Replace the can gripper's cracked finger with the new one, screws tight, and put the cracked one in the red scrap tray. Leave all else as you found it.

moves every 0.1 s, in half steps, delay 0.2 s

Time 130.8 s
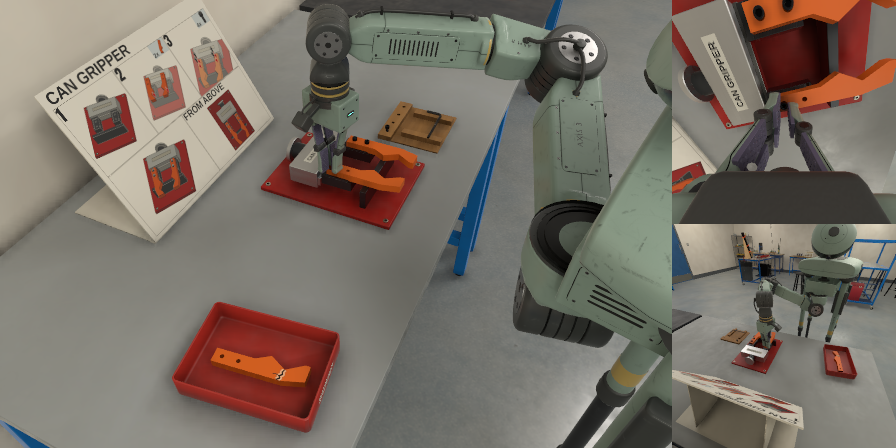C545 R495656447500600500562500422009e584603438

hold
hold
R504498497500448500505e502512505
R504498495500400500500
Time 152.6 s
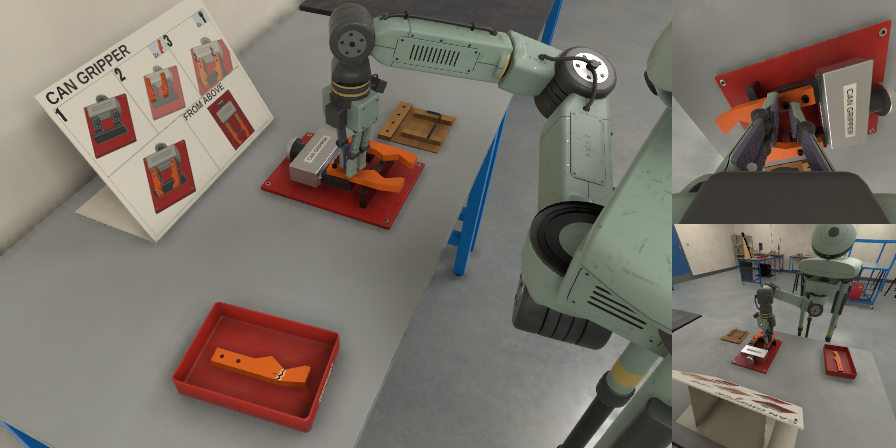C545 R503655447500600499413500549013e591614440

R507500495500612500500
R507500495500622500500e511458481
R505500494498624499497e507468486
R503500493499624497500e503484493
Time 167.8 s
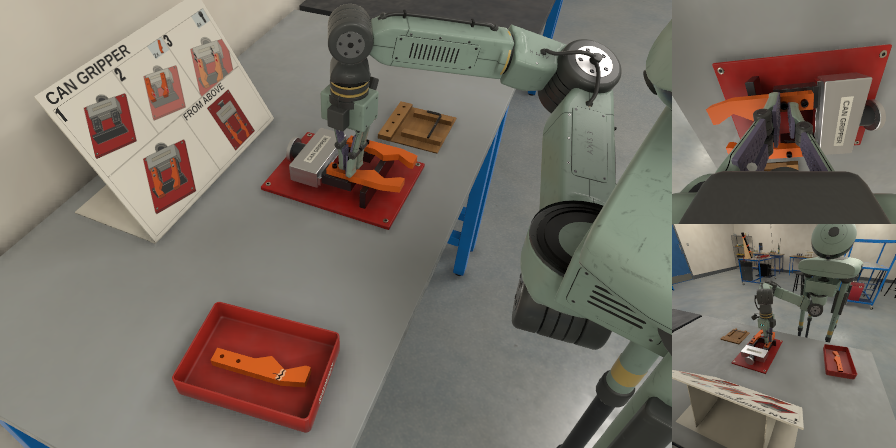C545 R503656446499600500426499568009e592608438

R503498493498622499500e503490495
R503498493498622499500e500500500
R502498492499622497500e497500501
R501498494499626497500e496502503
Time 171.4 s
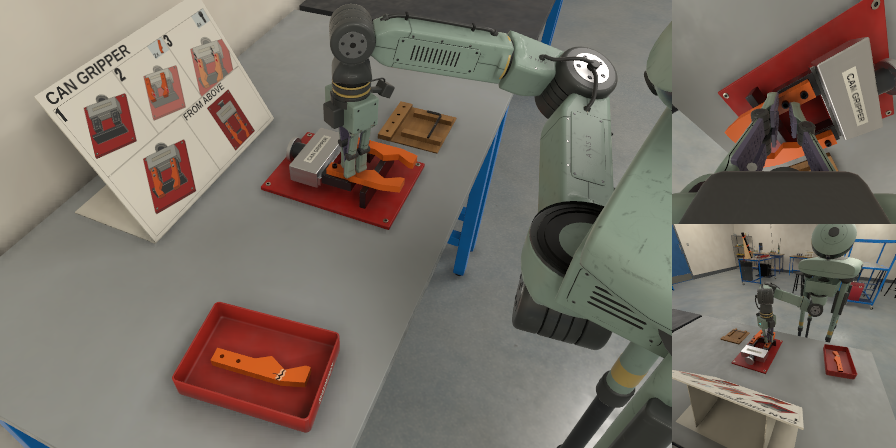C545 R503656446500600500419500558013e591615440

R503500499500566500500
R507500495500614500500e513458482
R507500495500624500500e512452479
R505498494499622497497e507468486
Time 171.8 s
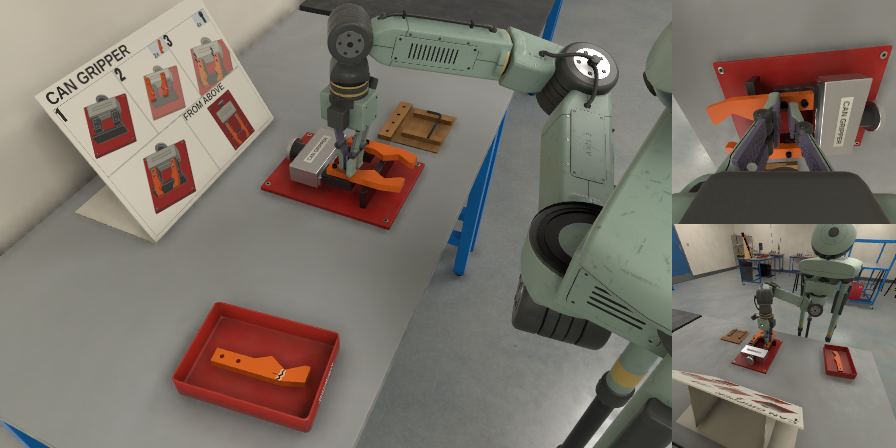C545 R503656446499600500427500568009e592610438

R503498493499622497497e503486495
R502498492498624499497e502502501
R502498492500626500500e501496498
R499498493498626499500e500500500
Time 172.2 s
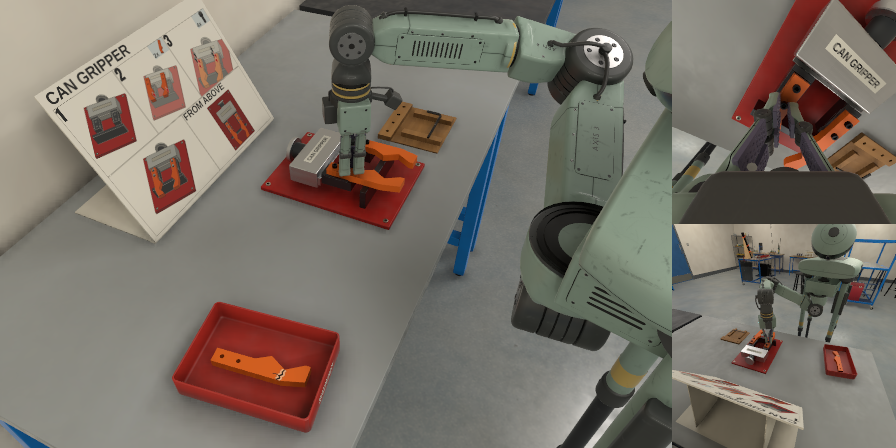C545 R503656445500600500507500600009e593606436

R501498494498608499505e496498500
R501498498498524499500
R504498500500434500500
R505500504500390500500e499542515
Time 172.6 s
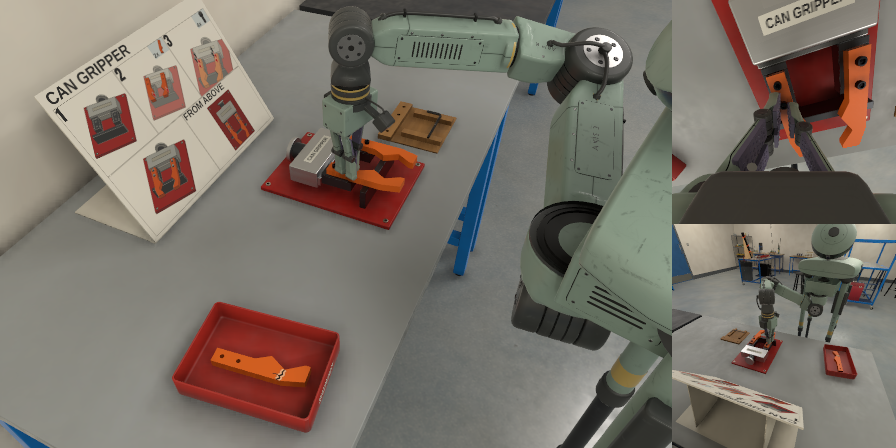C545 R503656444500600500575500566011e592607437

R504502506500380500500
R499500506500380500500e496522509
R499500506500380500500e499502502
R497500505502380501500e496504503
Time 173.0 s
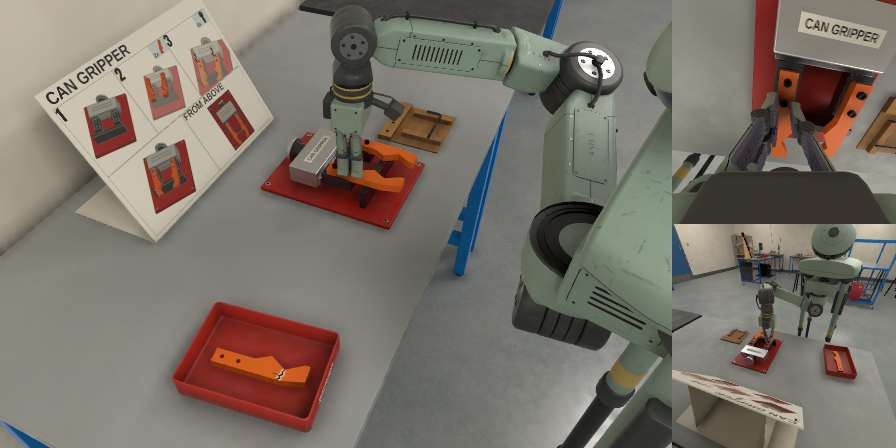C545 R504656445500600499505501600014e592615440

R496500505502378501500e496498500
R496500505500376500500e492504503
R496500503500396500493e497488496
R499500502500478500500e505468489
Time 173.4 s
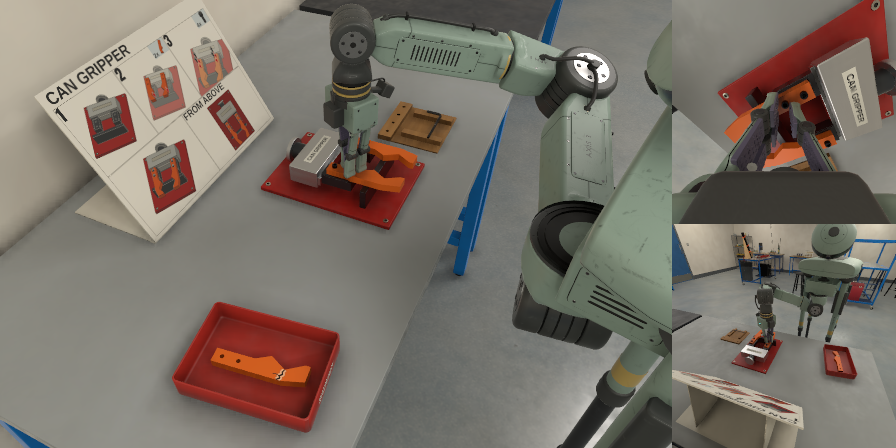C545 R503656446500600500425500567014e591615440

R503500499500568500500e510458483
R507500495500614500500
R507500495500624500500
R505500494499624497496e506482492
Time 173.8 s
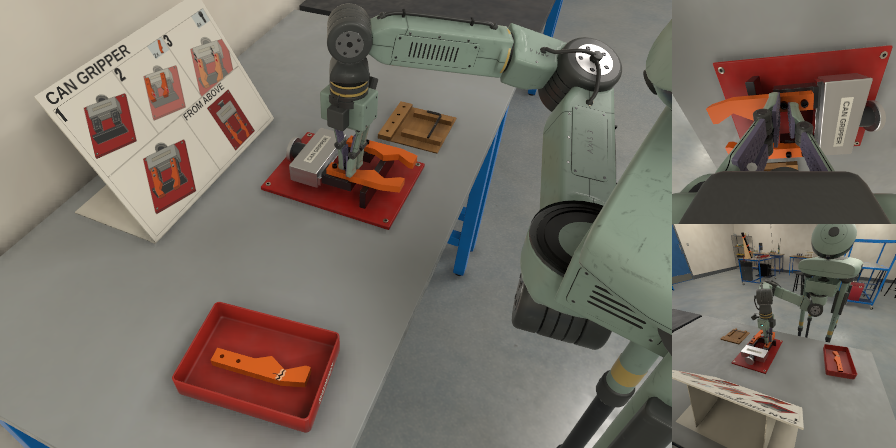C545 R503656446499600500427500568009e592608437

R503498493499622497500e500498500
R503498493498624499500e501496498
R502498492498622499500e501498498
R501498494498620499504e498496499
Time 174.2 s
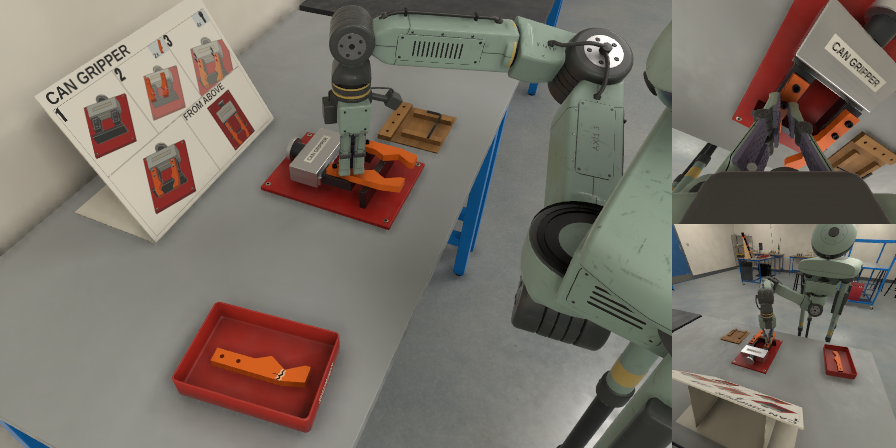C545 R503656445500600500509500600009e593605436

R499498493498612499500e496508505
R500498496500574500500e497514507
hold
hold
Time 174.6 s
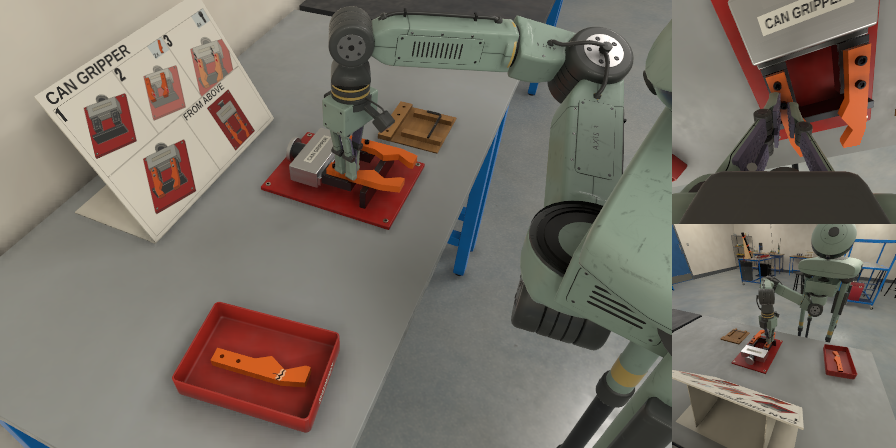C545 R503656444499600500579501562009e592607437

hold
hold
hold
R504498500499452497510
R505498503501402498505e496536513
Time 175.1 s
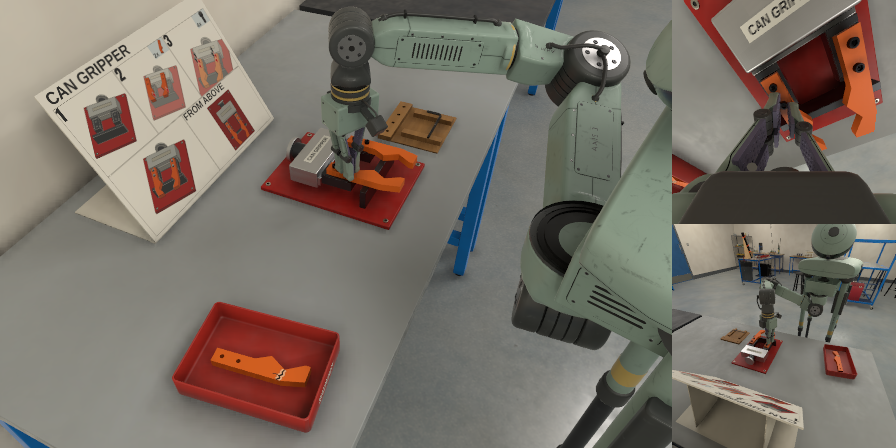C545 R503656444499600500582501557009e593607437

R507498503500382500500
R505500504500376500500e499532511
R499502506500378500500e498508504
R497502505500378500500e496496500
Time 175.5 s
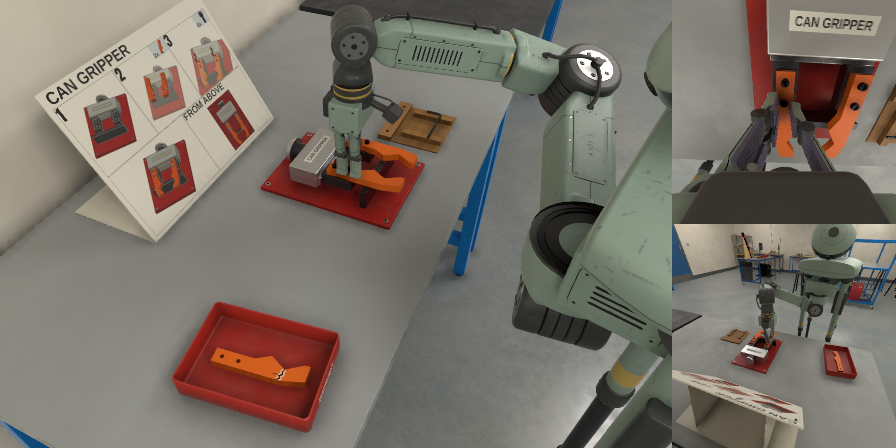C545 R504656445499600500517500599014e592615440

R497500505500378500500e496492498
R497500505500380500500e495504502
R496500505502378501500e496498500
R496500503502394501493e497500501
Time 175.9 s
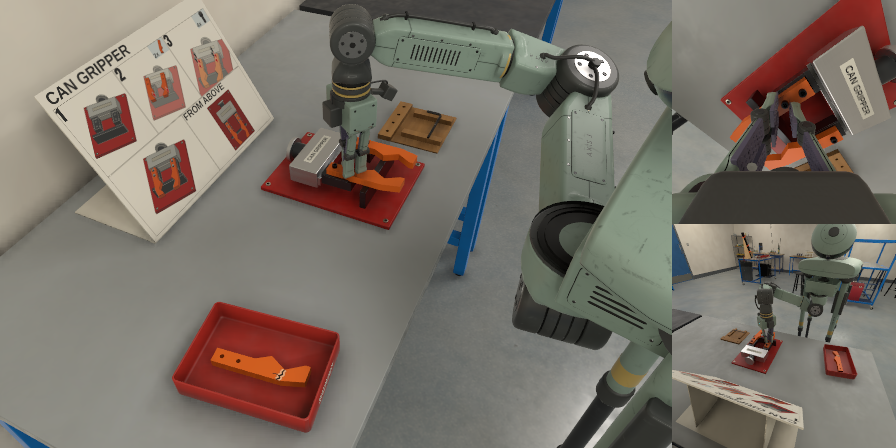C545 R503656446500600499434501575014e591614440

R500500500500478500500
R503500499500566500500e507474490
R506500496500612500500
R507498495500624500500e510454480
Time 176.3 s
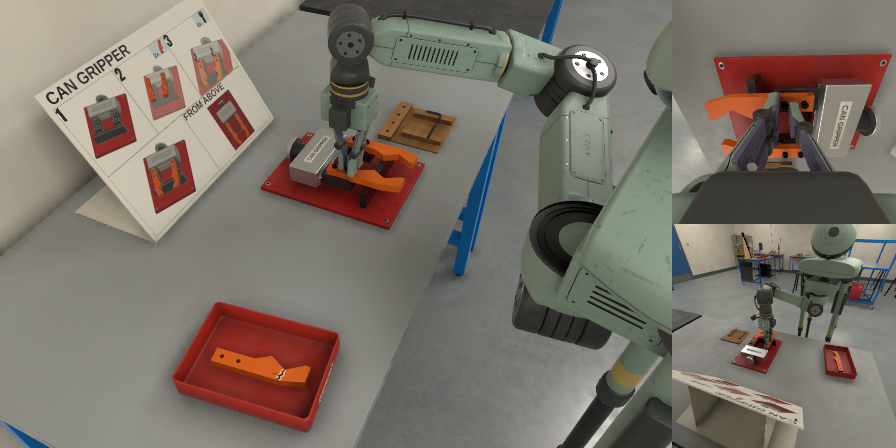C545 R503656446499600500420500560009e591612439

R505498494498624499500e507466486
R505498494498622499497e503484493
R503498493498622499497e502494496
R502498492498622499497e499494497
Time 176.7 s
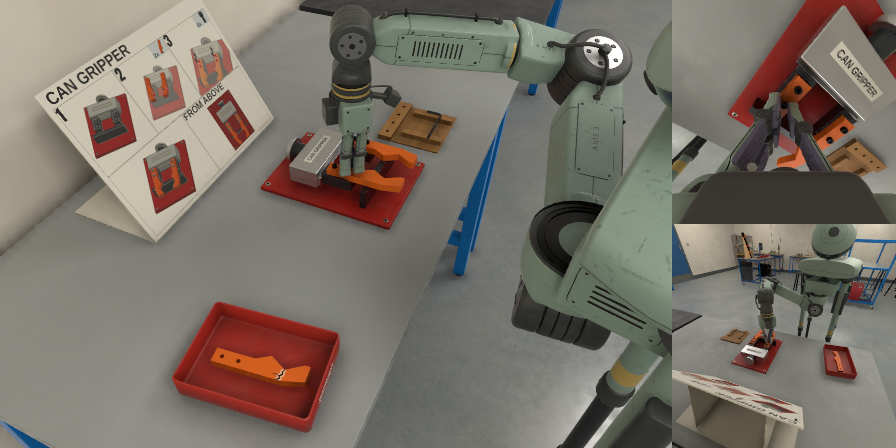C545 R503656445499600500497500600009e593606437

R501498494498624499497e496504503
R501498494499608497505e496504503
R502498496501524498500
R504500502500436500500e498532513
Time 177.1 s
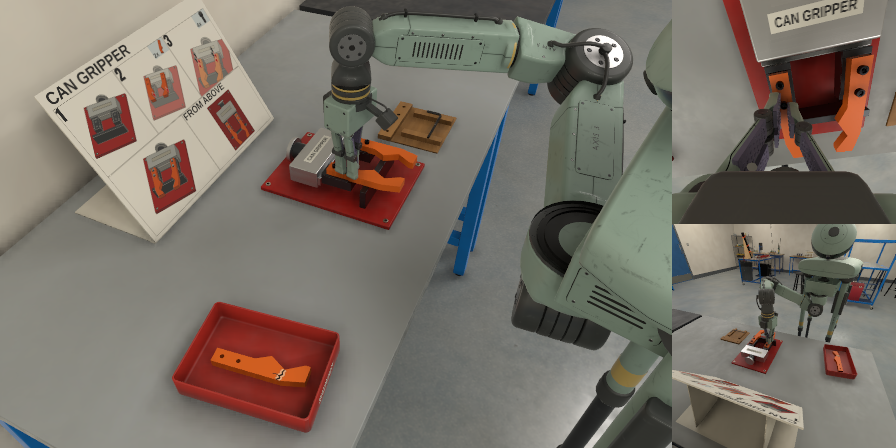C545 R503656444500600500574500567011e593606437

R502502505500390500500
R503500508500380500500e495542515
R502500505500380500500e497520507
R500500504500378500500e497502501
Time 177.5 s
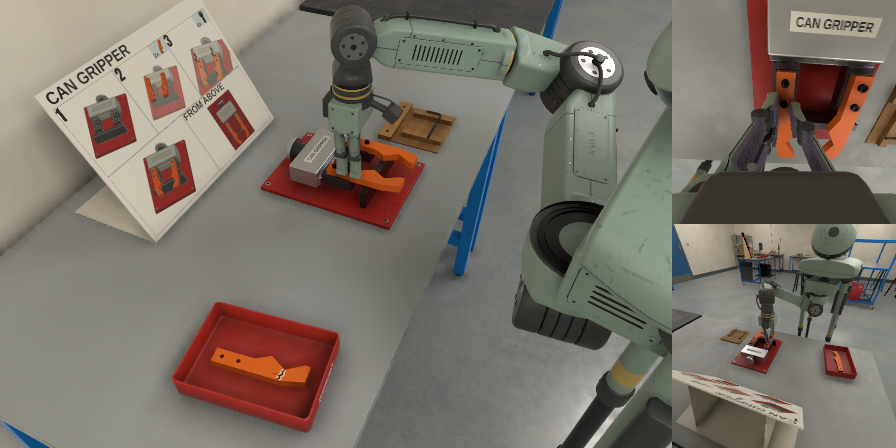C545 R504656445499600500505500600014e592614440

R497500505500380500500e496496500
R495500506500378500500e496496500
R496500505502378501500e492504503
R496500503502394501493e499492497
